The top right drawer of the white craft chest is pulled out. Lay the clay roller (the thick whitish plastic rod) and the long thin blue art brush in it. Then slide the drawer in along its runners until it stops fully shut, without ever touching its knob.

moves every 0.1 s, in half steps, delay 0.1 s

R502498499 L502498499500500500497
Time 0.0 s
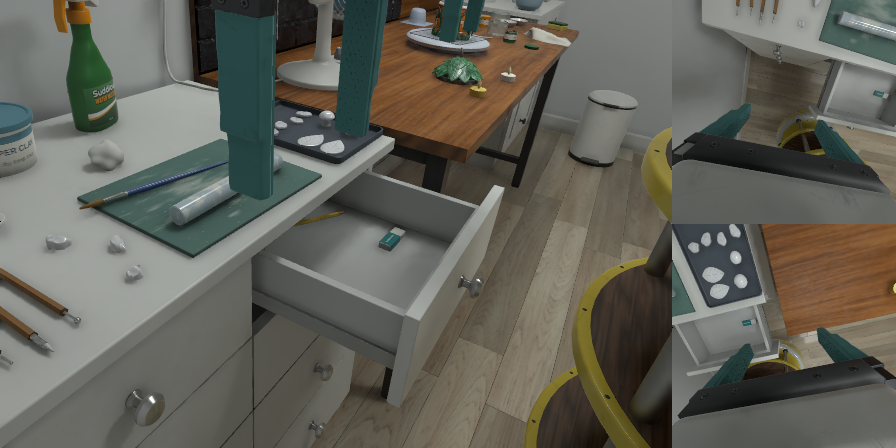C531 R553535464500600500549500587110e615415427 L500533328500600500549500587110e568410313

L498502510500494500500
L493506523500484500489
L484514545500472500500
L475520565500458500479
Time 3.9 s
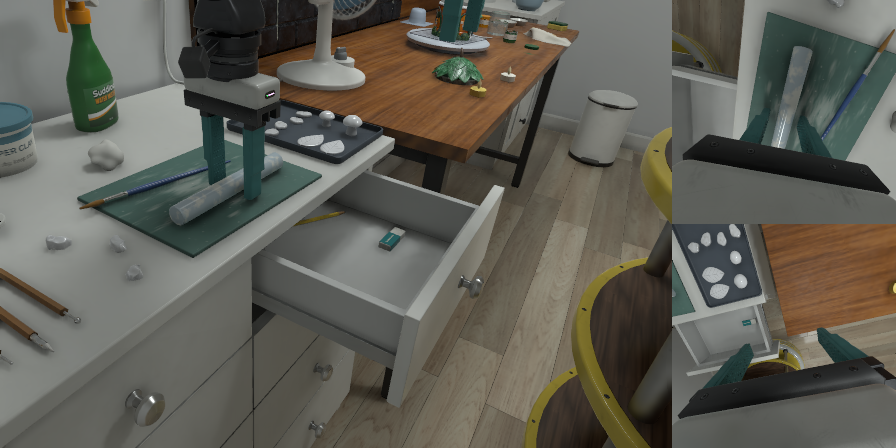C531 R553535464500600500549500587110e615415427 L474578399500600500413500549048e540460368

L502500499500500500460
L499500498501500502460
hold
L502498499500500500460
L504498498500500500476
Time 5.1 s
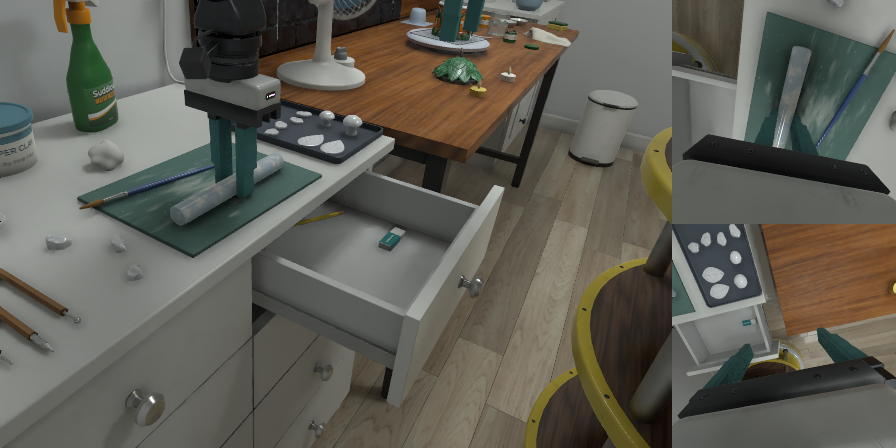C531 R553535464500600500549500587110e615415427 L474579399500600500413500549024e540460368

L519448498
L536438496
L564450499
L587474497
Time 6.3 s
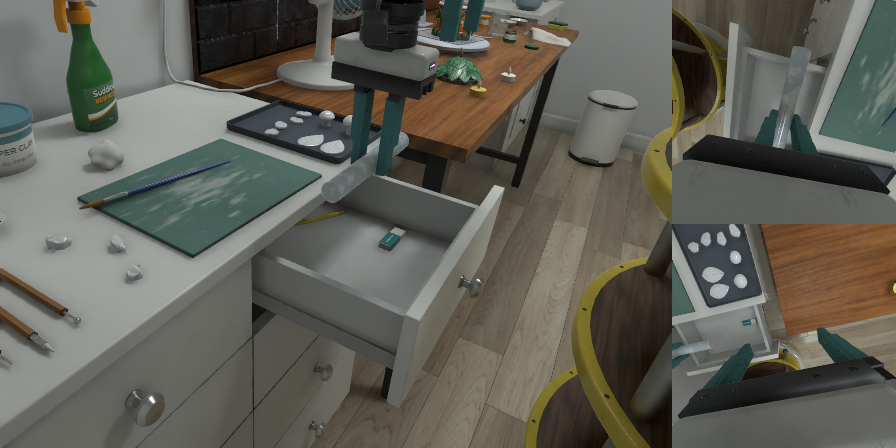C531 R553535464500600500549500587110e615415427 L520566397500600500413500549024e566428369

L556560496
L532564498
L514552498
L508534498
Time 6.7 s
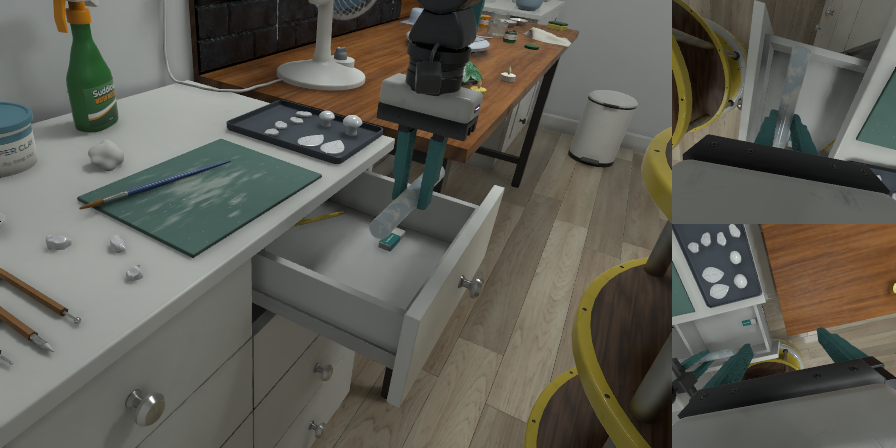C531 R553535464500600500549500587110e615415427 L533578396500600500413500549024e566432374

L504516498
hold
hold
hold
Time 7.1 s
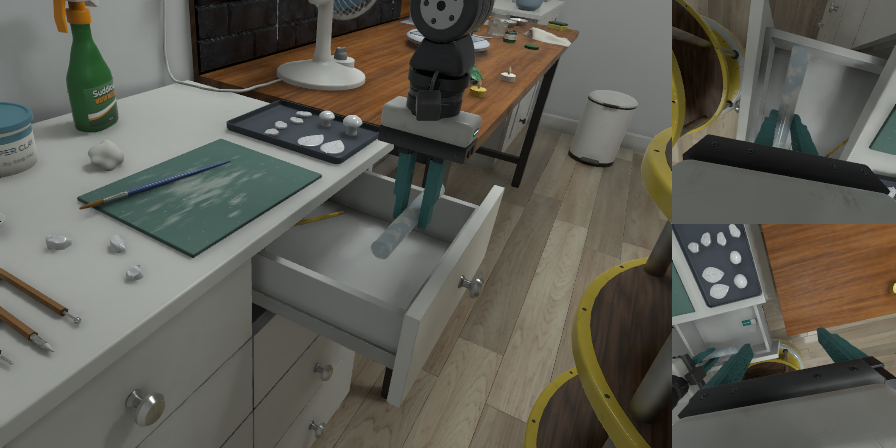C531 R553535464500600500549500587110e615415427 L534583396500600500413500549024e564435376

L502512499
L500532500
L499556498
L499574498
L499582498
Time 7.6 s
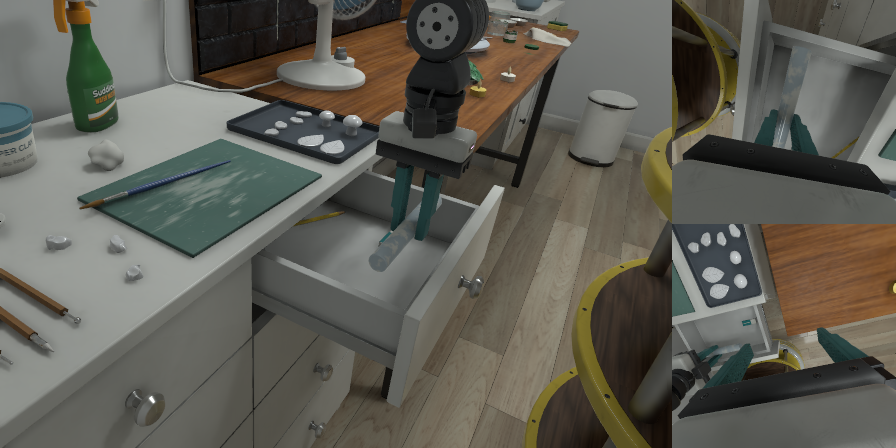C531 R553535464500600500549500587110e615415427 L533591396500600500413500549024e561441378

L500580500
L502564499
L502546499
L501532497
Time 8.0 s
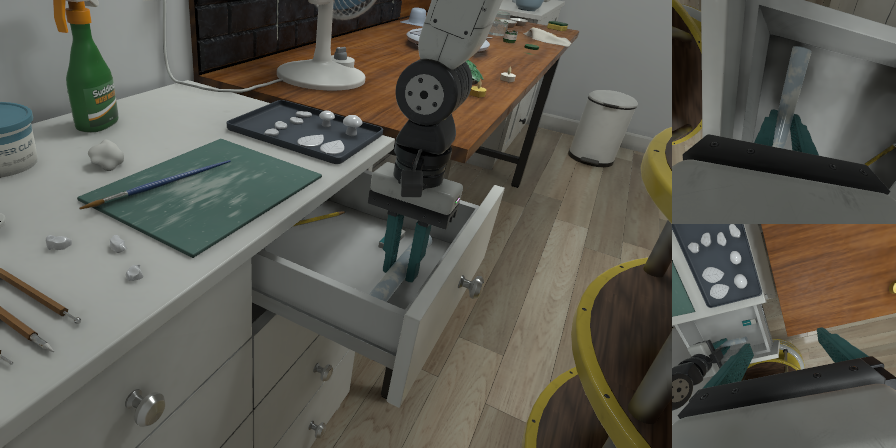C531 R553535464500600500549500587110e615415427 L533608396500600500413500549024e554455382

L499524498500500500513
L499514498
L502504499
hold
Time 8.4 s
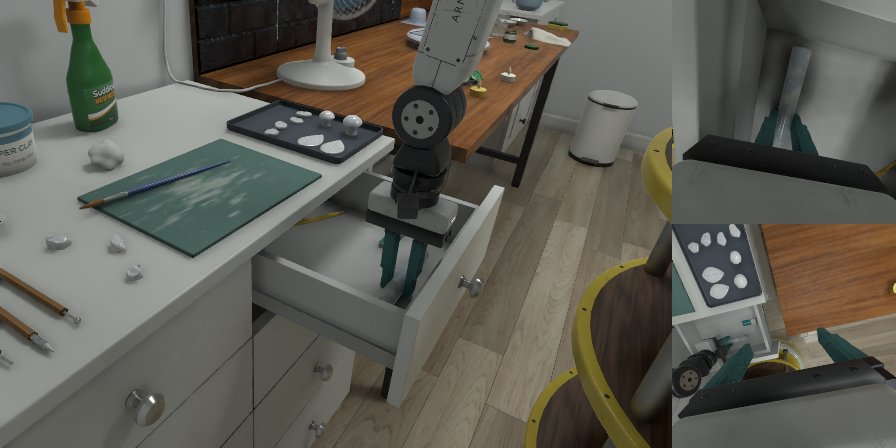C531 R553535464500600500549500587110e615415427 L533614396500600500413501549030e552461383

hold
hold
hold
L501500497
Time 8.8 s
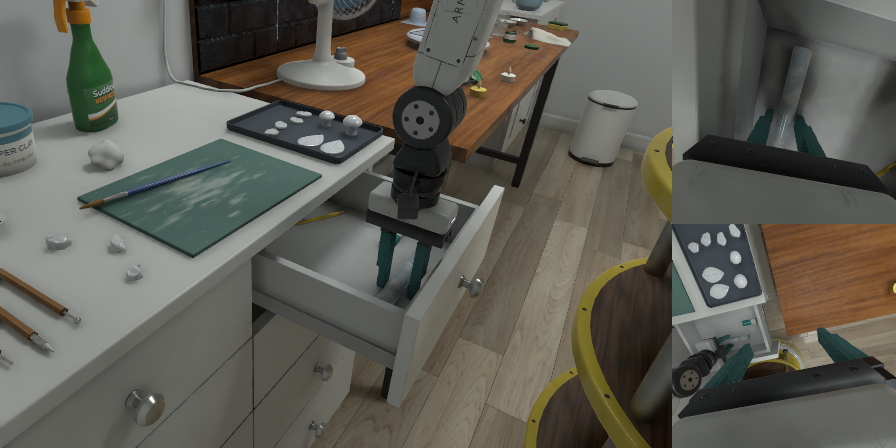C531 R553535464500600500549500587110e615415427 L533614396500600500413500549037e552461383

hold
L501498497
L500484500
L500466500
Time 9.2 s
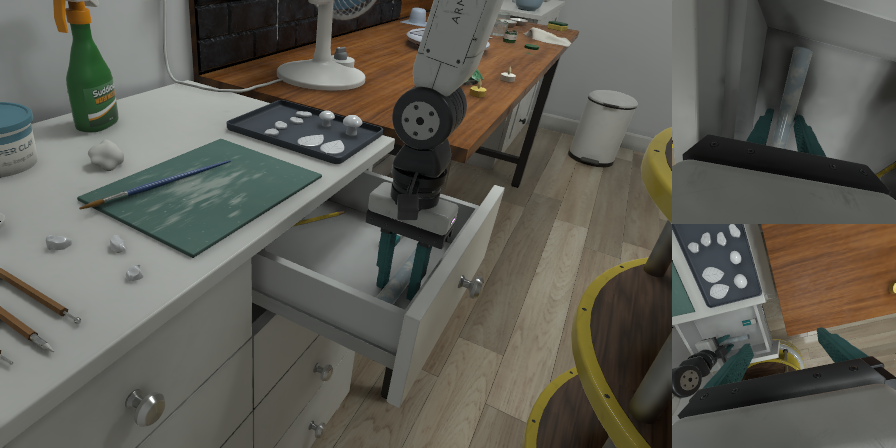C531 R553535464500600500549500587110e615415427 L533614396500600500413500549037e552461383

L499440498
L499416498
L496398500e534420473
L493392499
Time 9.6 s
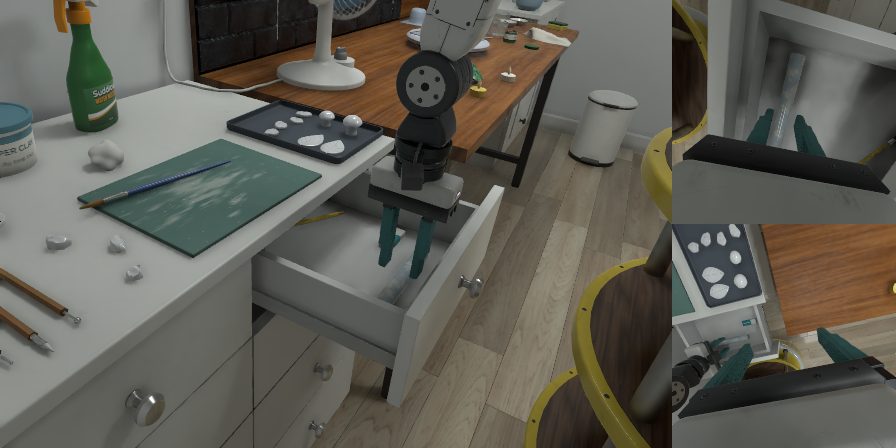C531 R553535464500600500549500587110e615415427 L533602396500600500413500549037e556450381

L489390496
L486390498
L466398498498502501500
L442410499499504503496
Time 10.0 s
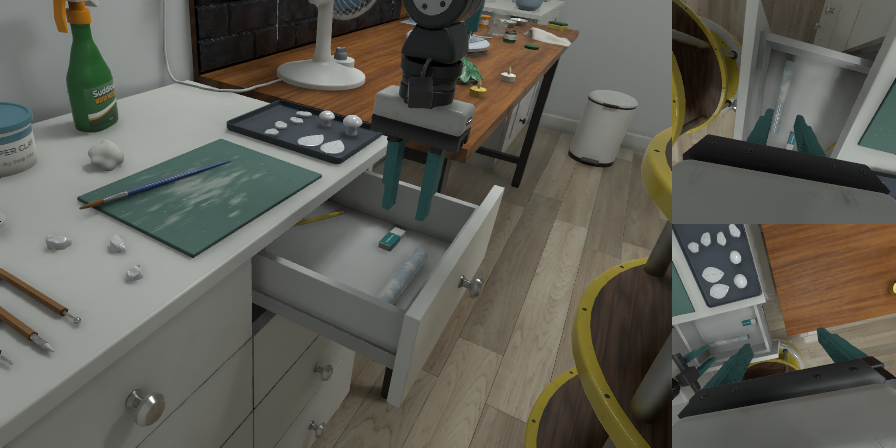C531 R553535464500600500549500587110e615415427 L530577396500600500413500549037e565431373

L417438497500506504500
L399466497498508505493
L388488497498508505500
L386496498500508504497
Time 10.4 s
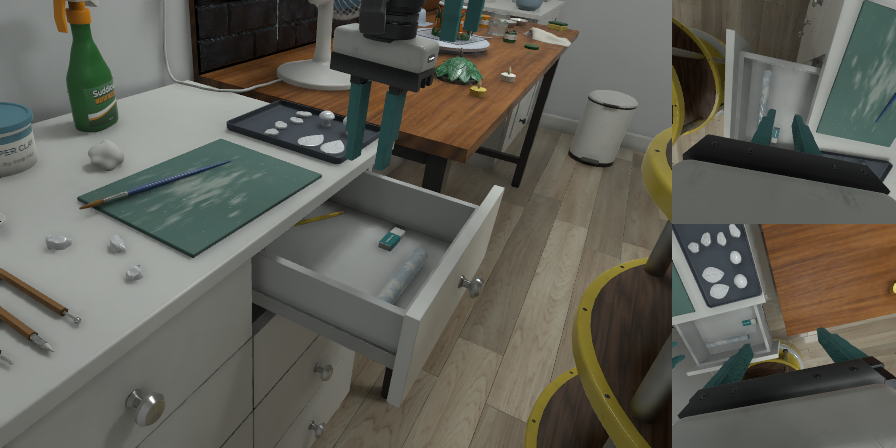C531 R553535464500600500549500587110e615415427 L513563397497600500415498552030e565428368

L388500497501508506500
L388500497499508507500
L388500497499508507500
L388500497502508508495
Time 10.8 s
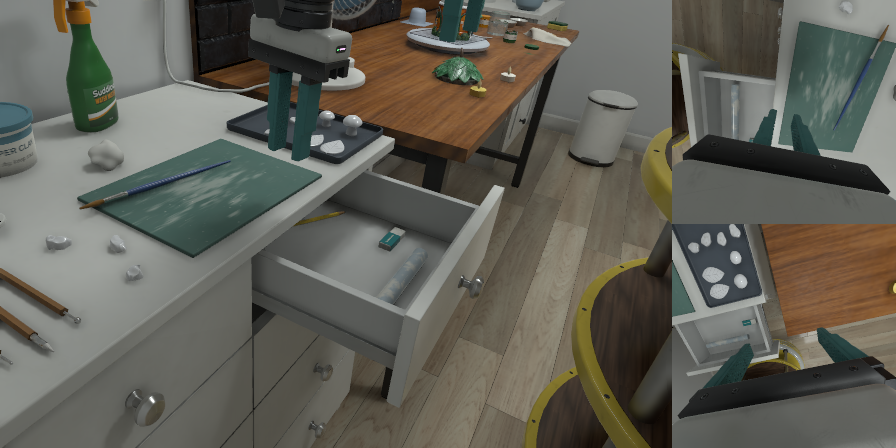C531 R553535464500600500549500587110e615415427 L488563397494600499418495558027e554438368

L386500498502508508500
L388500497501508506500
L397508497501506506500
L409518499501506506500
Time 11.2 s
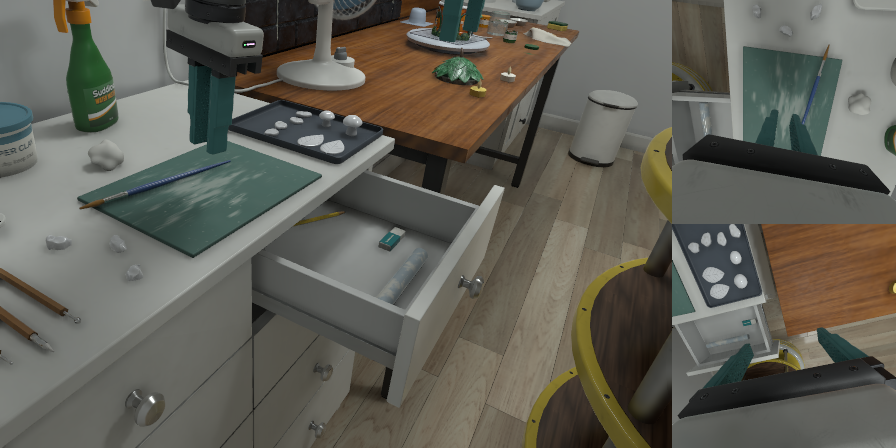C531 R553535464500600500549500587110e615415427 L463563397489599500422492562022e542454366

L436524499
L464526499502502504497
L487516500502500504497
L497506499
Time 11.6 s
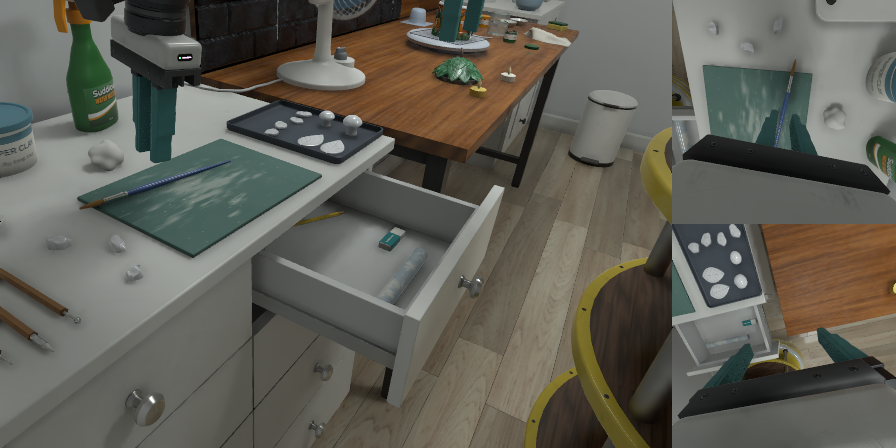C531 R553535464500600500549500587110e615415427 L448568397487599500424490565022e534471364

hold
L504498498500500500497
R502500499 L504498498500500500497
hold
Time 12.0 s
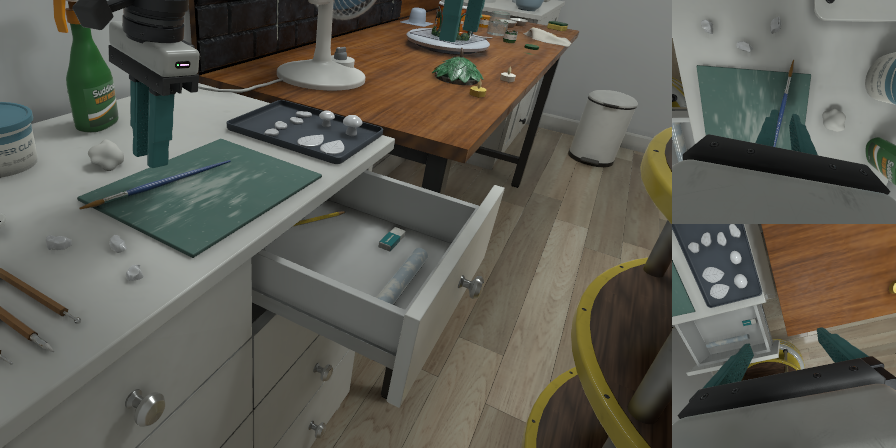C531 R553535464500600500549500587110e615415427 L447569397486599500424489565022e533472364

hold
hold
L501510497
L499522498
L500530500
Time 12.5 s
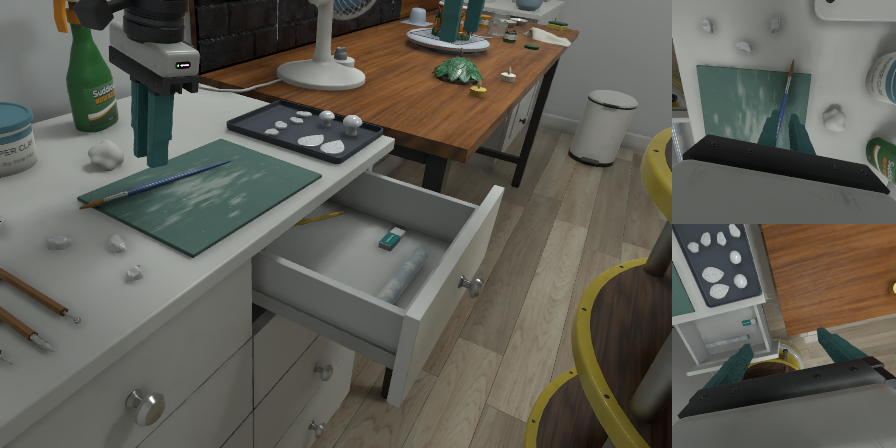C531 R553536464500600500549500587110e615415427 L447570397486599500424489565019e533472364

L502530499
L504528498
L502520499500498500481
L502510499
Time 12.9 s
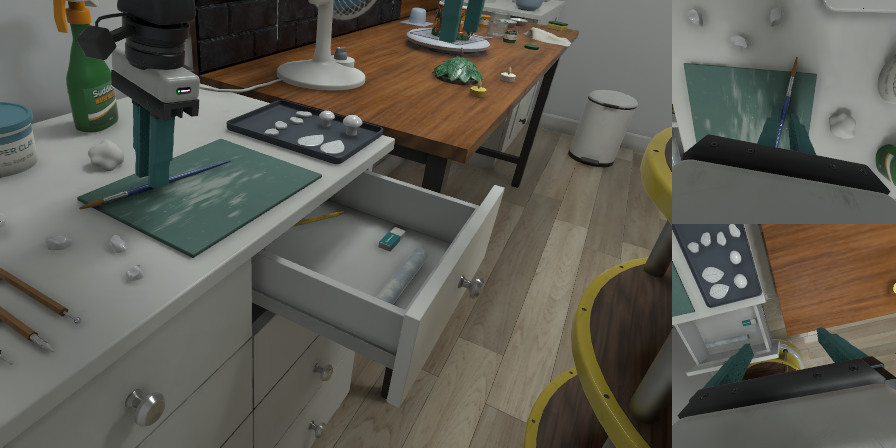C531 R553536464500600500549500587110e615415427 L447577397486599500424489565019e532477365

hold
hold
L502498499
hold
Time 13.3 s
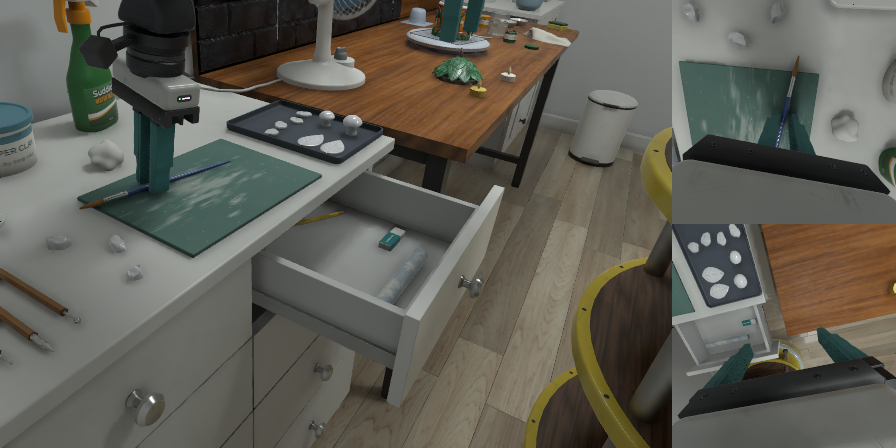C531 R553536464500600500549500587110e615415427 L447579397487599500424490564009e532479365

hold
hold
hold
L505482497
L510464498
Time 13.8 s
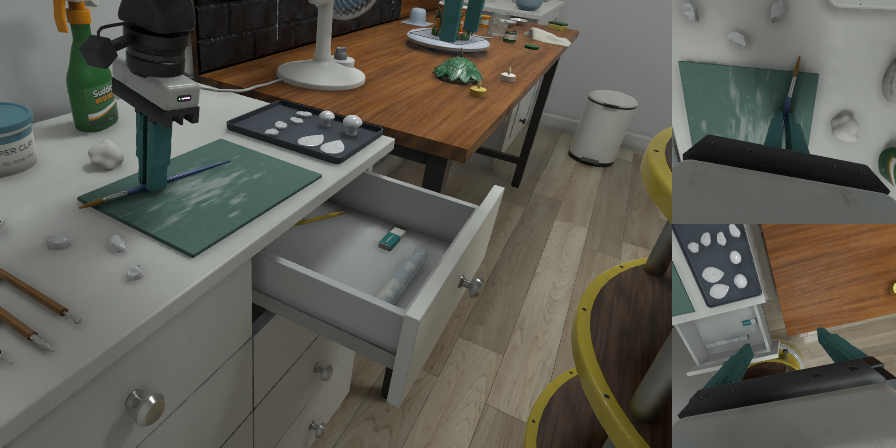C531 R553536464500600500549500587110e615415427 L447578397487599500424490564008e532479365

L524444500
L543436502500498500500
L572452504500494500500
L597478505499494498500
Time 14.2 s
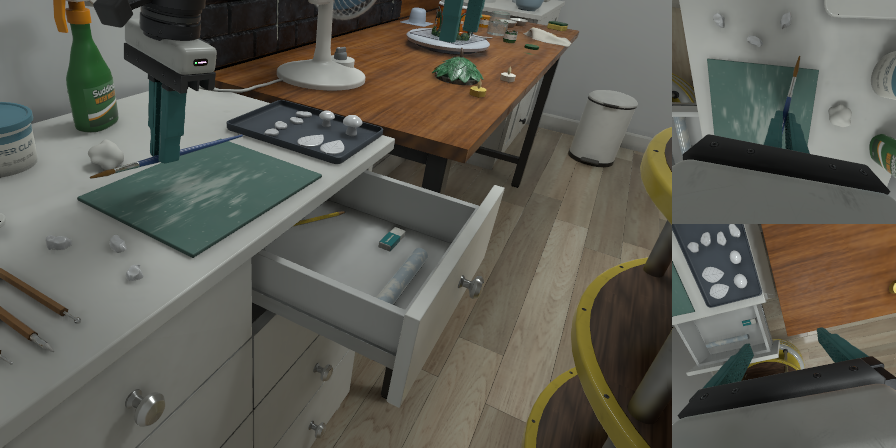C531 R553535464500600500549500587110e615415427 L454567398486599501423489563008e536465365

L607494507499492498500
L609498506497492499500
L609498506497492499500
L609498506499492498500
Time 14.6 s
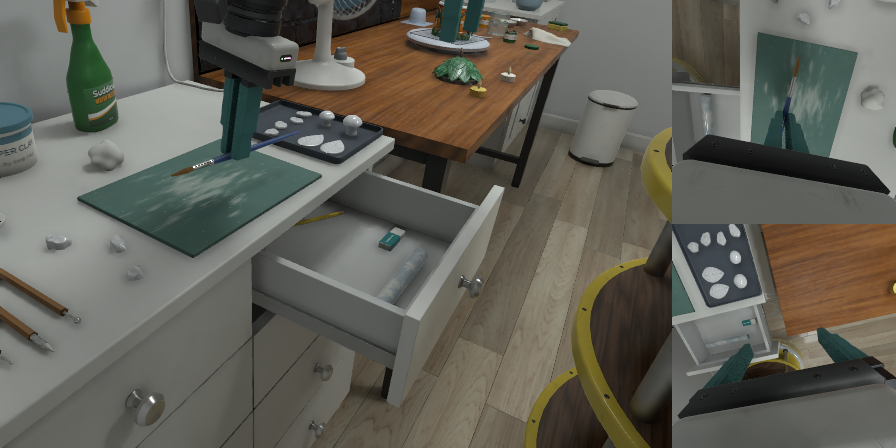C531 R553536464500600500549500587110e615415427 L477566399486599499420489559008e549446369

L607498507500492500500
L607498507500492500500e552458513
L607498507499492498500
L607502507499492498500
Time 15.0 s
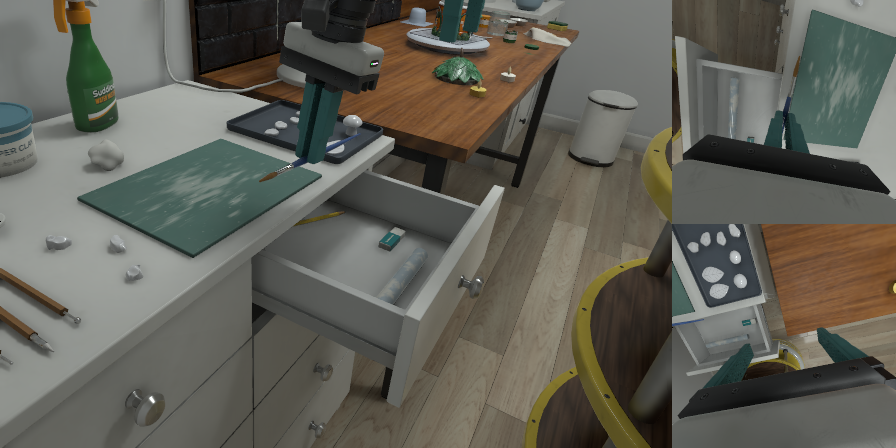C531 R554536464500600500549500587110e615415427 L500566400486599498416489553008e562434373

L603520507500492500500
L590540504500494500500
L565558502499496498500
L538568502
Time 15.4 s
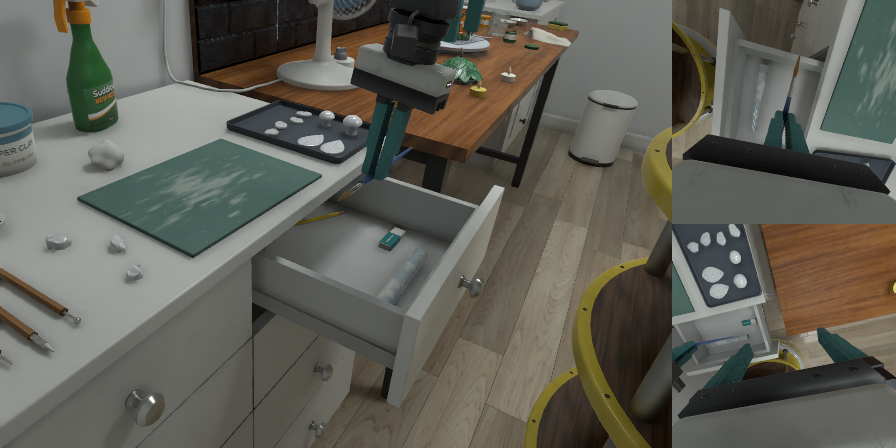C531 R554536464500600500549500587110e615415427 L521572401486599497414489549008e573430378

L518558500
L508538498
L504518498
hold
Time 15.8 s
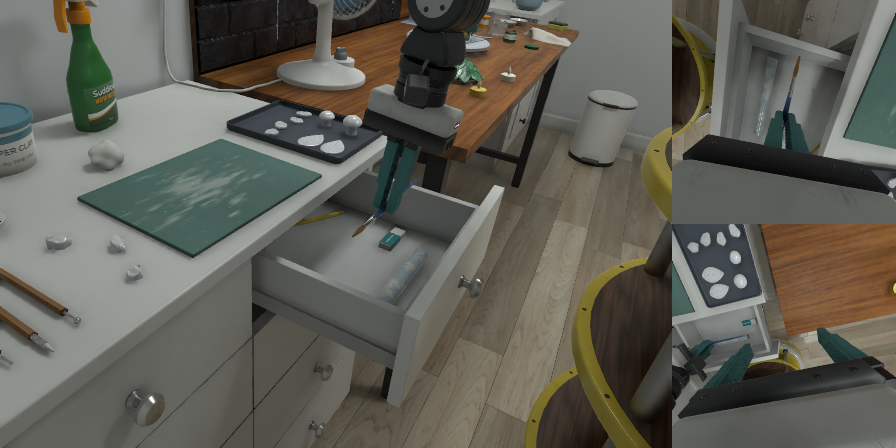C531 R553536464500600500549500587110e615415427 L525583402487599497413490549008e571437383

hold
hold
L501514497
L501532497
L502556499
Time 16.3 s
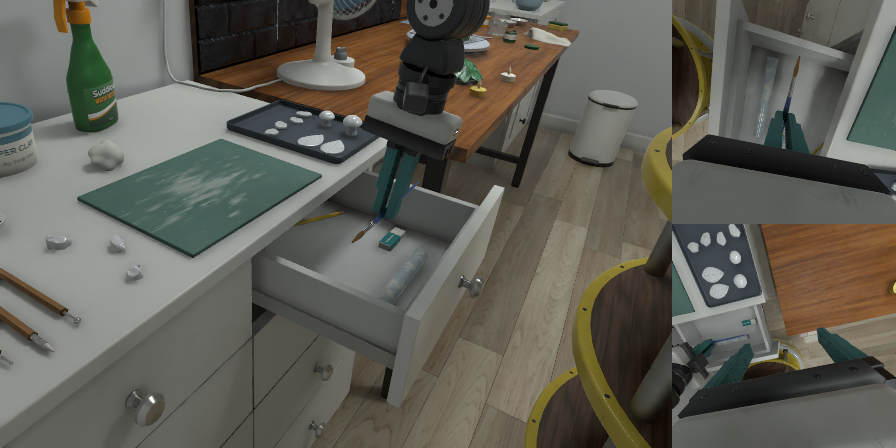C531 R554536464500600500549500587110e615415427 L525586401487599497413490549008e570439384

L500574500
L499582498
L501582497
L502566499
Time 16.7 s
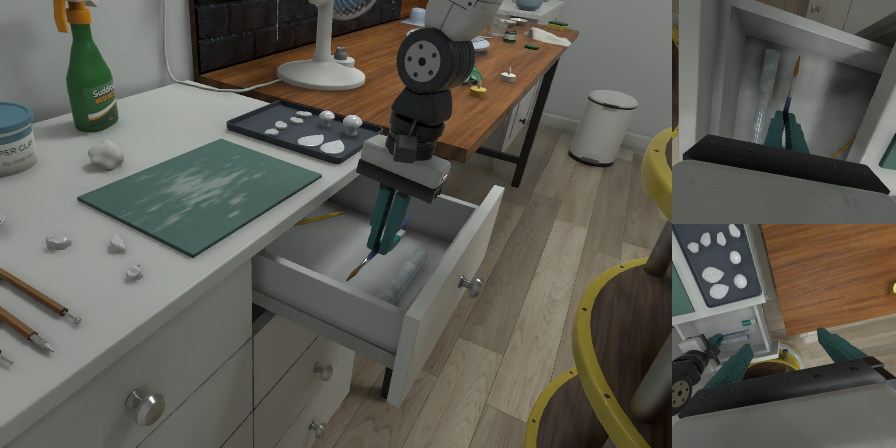C531 R553536464500600500549500587110e615415427 L525602402487599497413490549008e565451389

L500546500
L502532499
L501524497501500502511
L501514497
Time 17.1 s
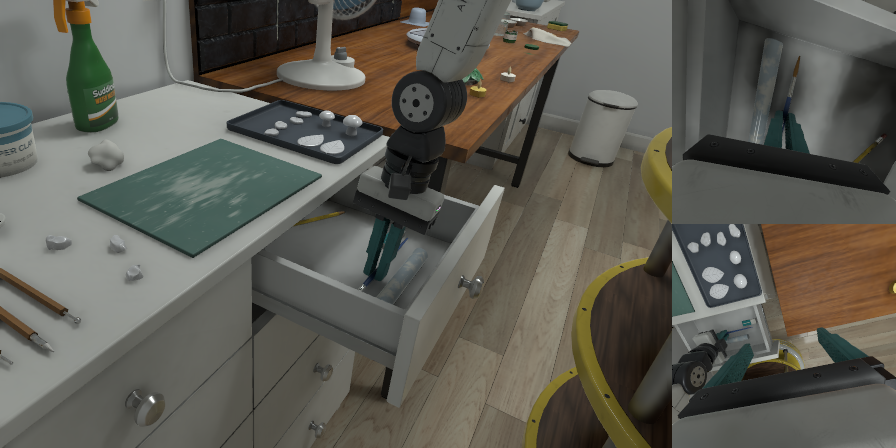C531 R554536464500600500549500587110e615415427 L525613402487599497413490549008e561461392

hold
L502500499
hold
hold
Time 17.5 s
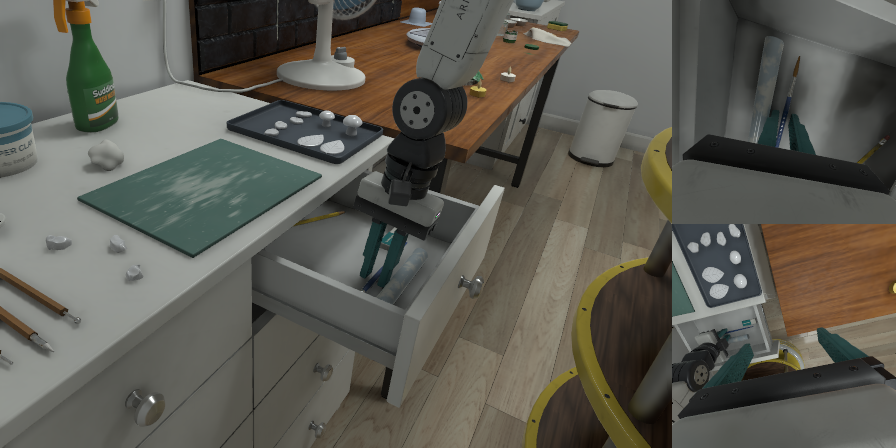C531 R554536464500600500549500587110e615415427 L525614402486599497413489549019e561463392

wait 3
L499482498
L499464498
L503440496
L505420496
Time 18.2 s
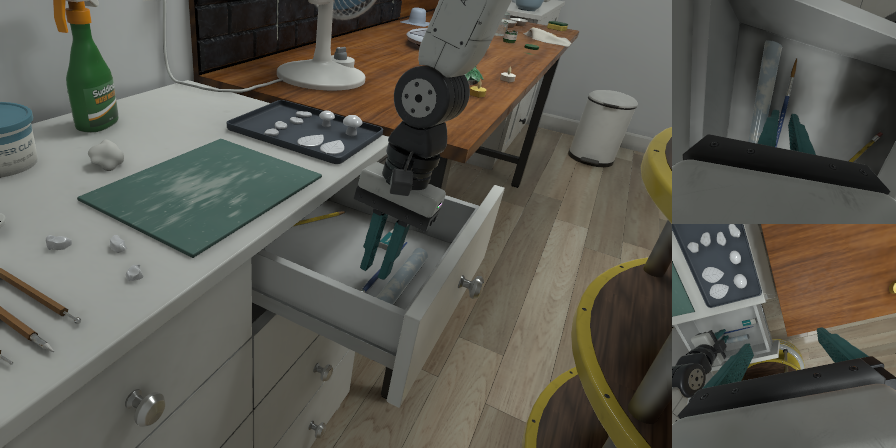C531 R553536464500600500549500587110e615415427 L525609401486599497413489549019e562460391

L509404491
L516400482499500498497
L527408468501500497500
L540422453504500498500
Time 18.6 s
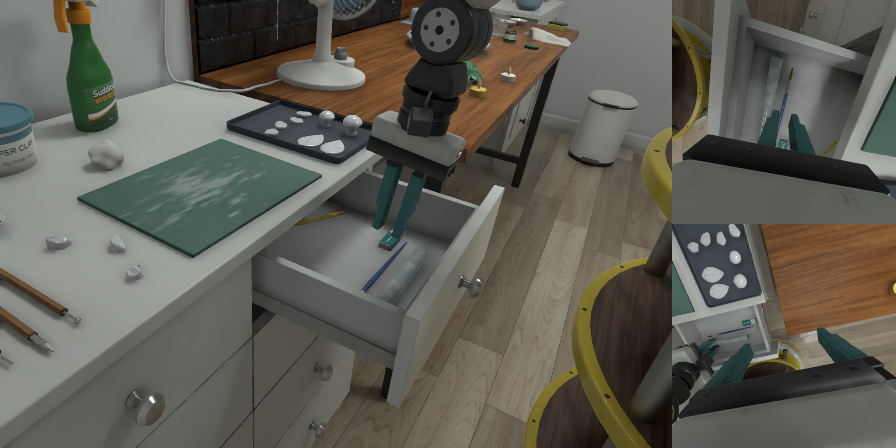C531 R554536464500600500549500587110e615415427 L527588399487599498413489549019e568442386

L555446439504500498491
L567470426505500496488
L571488420505500496500
L569502421505502496495
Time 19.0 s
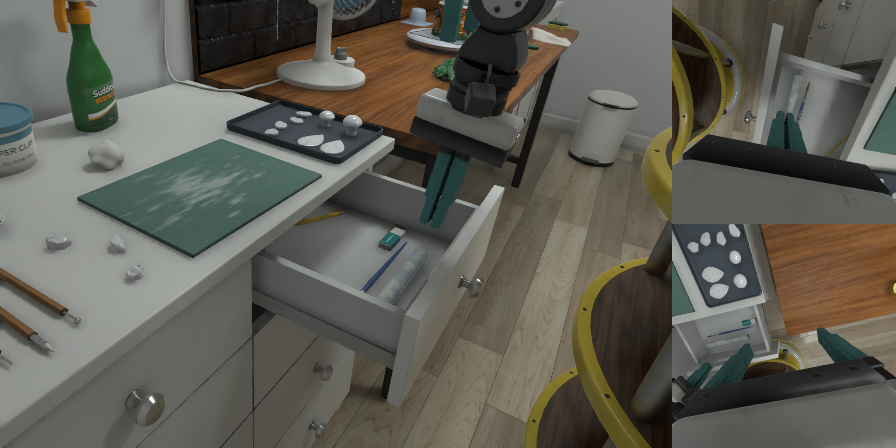C531 R554536464500600500549500587110e615415427 L540578385488599501413489548003e572427373

L561528432505502497500
L546552443507500501500e435542484
L523568469506500504500e433568512
L502574495505500506500
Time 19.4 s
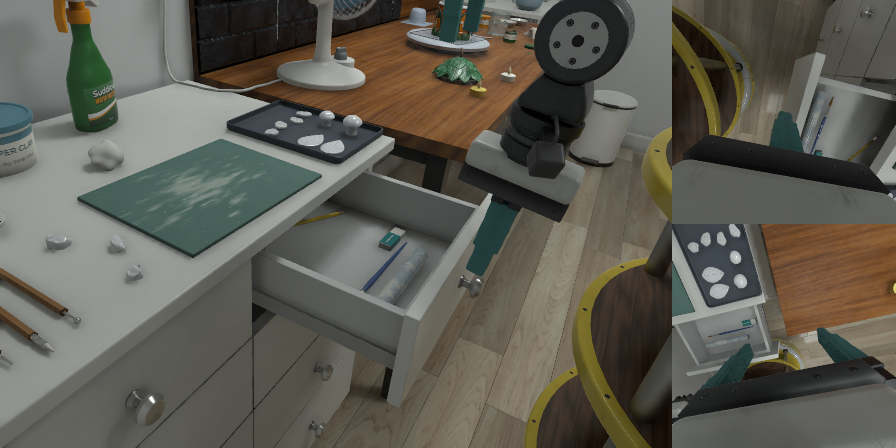C531 R553536464500600500549500587110e615415427 L551586371489599506414487549000e562428365

L492560502503500507500
L494538501
L498516501
L500504500
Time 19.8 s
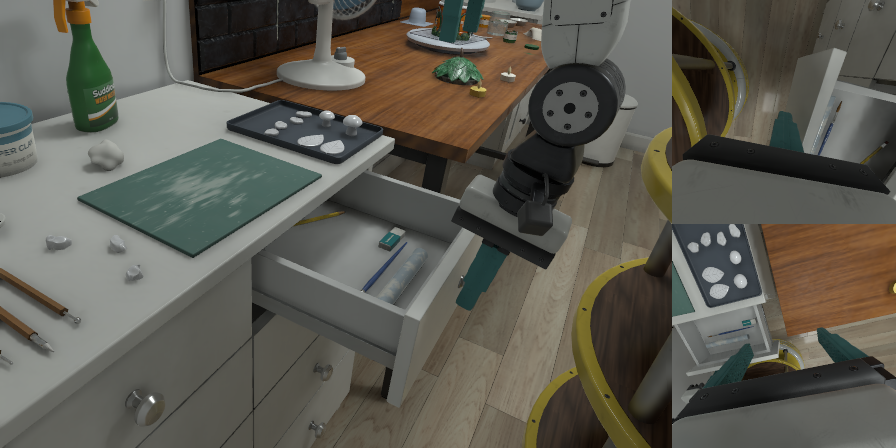C531 R553536464500600500549500587110e615415427 L550597371485599508414483548000e552442370

hold
hold
L493500503
L484500508
L480500509501500502500
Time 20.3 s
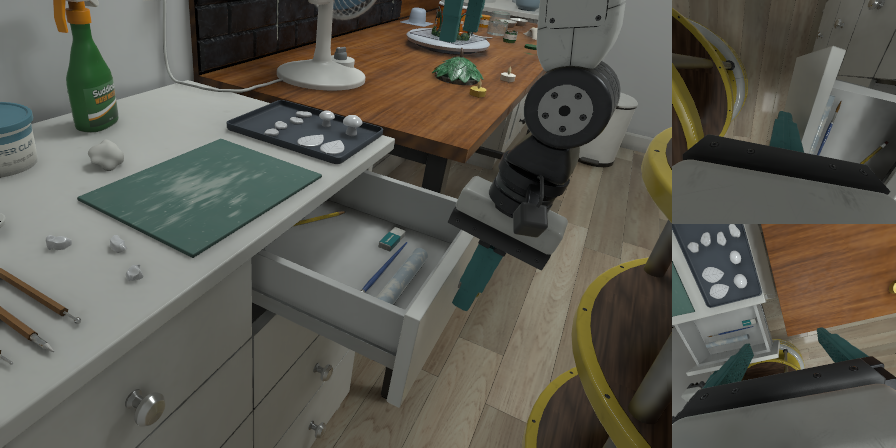C531 R554536464500600500549500587110e615415427 L548598372485599508414483548000e552443370

L478500510504500503500
L472500515506500508500
L461500521507500514500
L454500524509500518500
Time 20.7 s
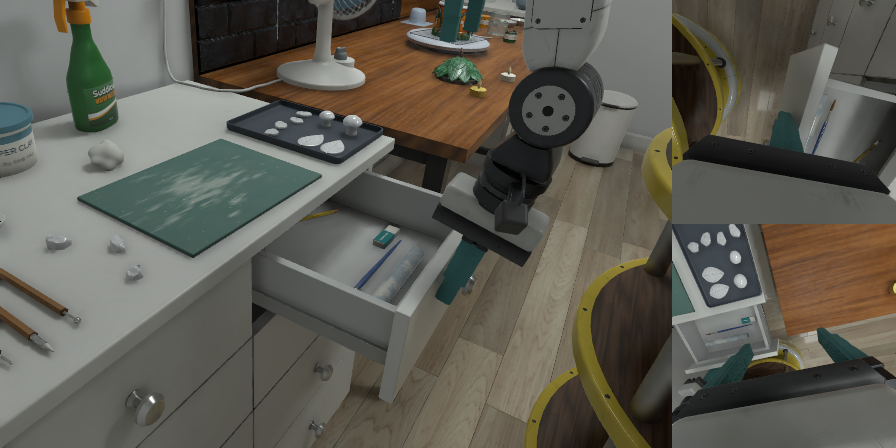C531 R554535464500600500549500587110e615415427 L543598375481598511415478548000e551443370

L447500527512500521500
L443502529513500523500e493524512
L442502532513500523500
L446500530513500523500
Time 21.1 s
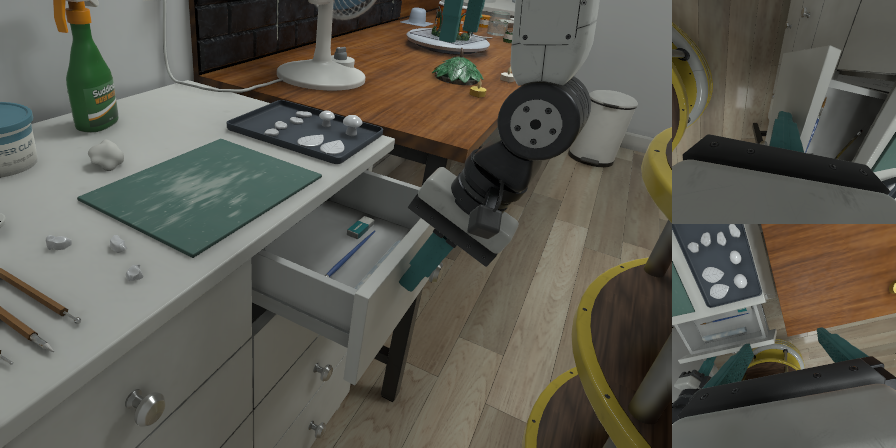C531 R553536464500600500549500587110e615415427 L531599381466592519419461545000e550447372

L443500529513500523500
L443500529511500524500
L443500529511500524500e493536519
L445500528513500523500e492538517
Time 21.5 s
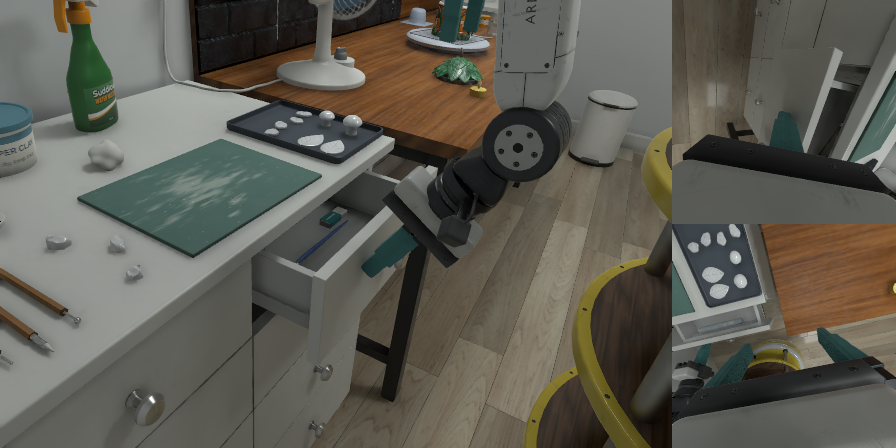C531 R553536464500600500549500587110e615415427 L519599388451583527428444541000e548454374

L445500528512500521500
L448500526509500520500
L454500524509500518500
L465500519509500514500
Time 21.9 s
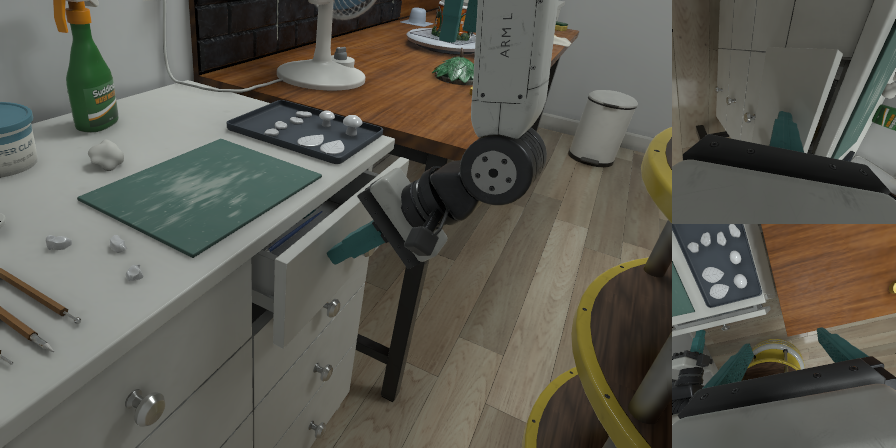C531 R553536464500600500549500587110e615415427 L507599395439572534438430535000e546462378

L472498515506500508500
L476498511
L478498510501500502500
L482498509
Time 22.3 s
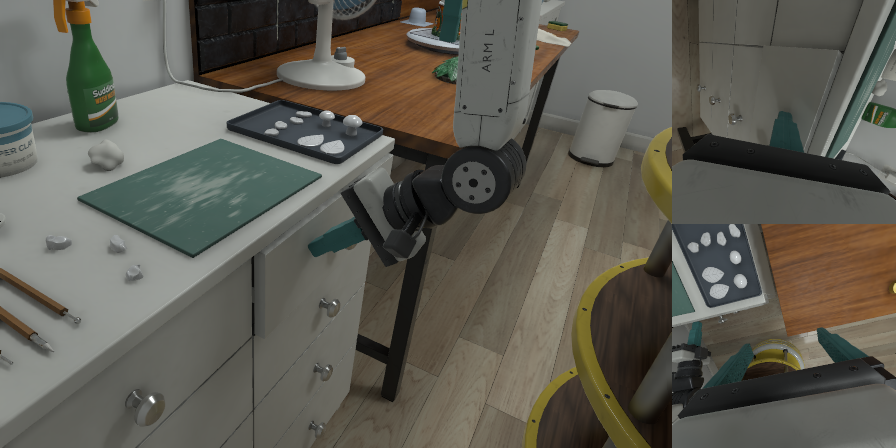C531 R554536464500600500549500587110e615415427 L501599398435567536441426533000e544466378

L486500507
L489500505
L491498504
L496498502
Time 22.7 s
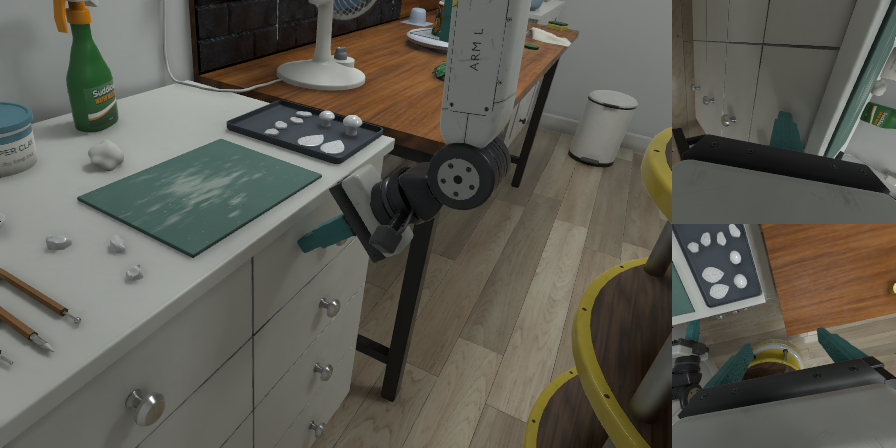C531 R553536464500600500549500587110e615415427 L498599400435567536442426532000e544466377

hold
hold
hold
L509496496e505502506
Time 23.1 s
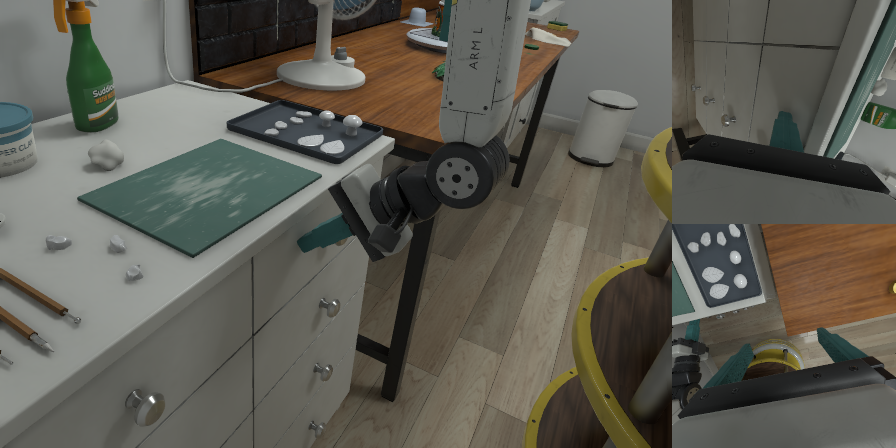C531 R553536464500600500549500587110e615415427 L498599400435567536441426533000e544466377

L523492487500500500510e506498508
L544488477e506490504
L558480468498500496540e509480500
L569468463496500491540
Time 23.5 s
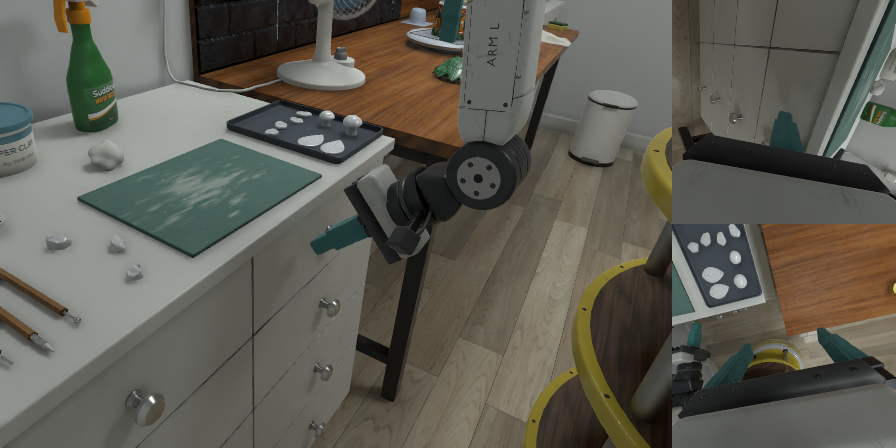C531 R553536464500600500549500587110e615415427 L504597397436568536441426533000e545464378

L572458460491500486540
L565456465491500485540
L554460470493500486540
L541470479495500489540
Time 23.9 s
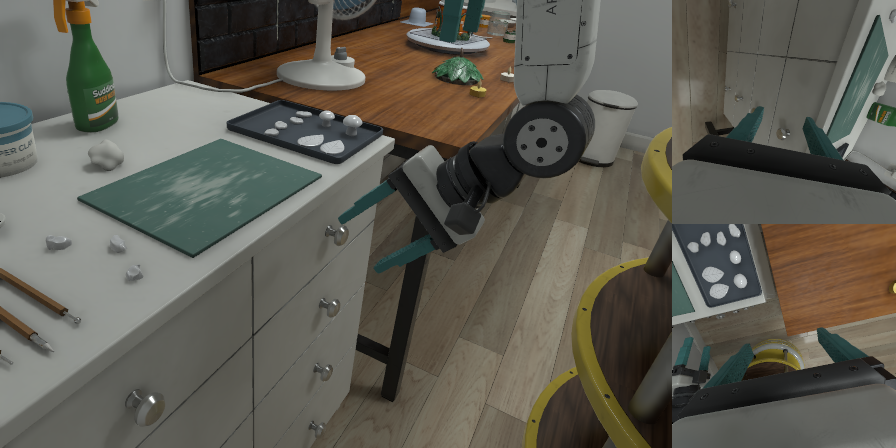C531 R554536464500600500549500587110e615415427 L518589389443575532434434537079e549452375

L526482485497500493522
L512490492498500496500e511486499
hold
hold
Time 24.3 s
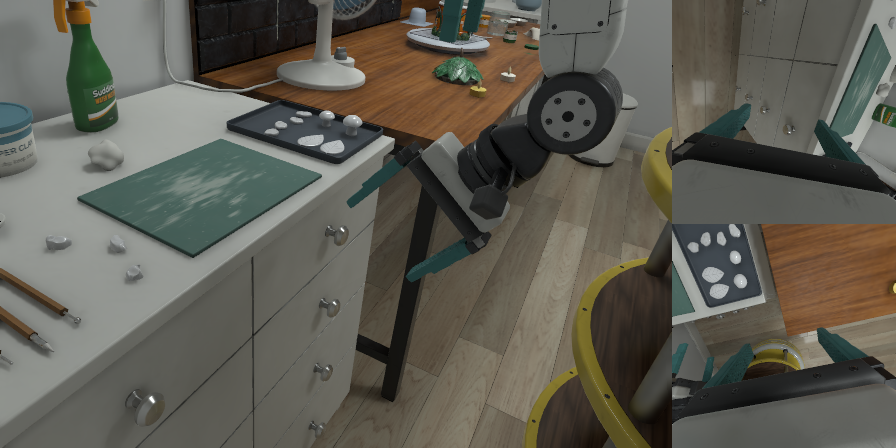C531 R553536464500600500549500587110e615415427 L523585386446579530431438538110e552444372

hold
hold
hold
hold
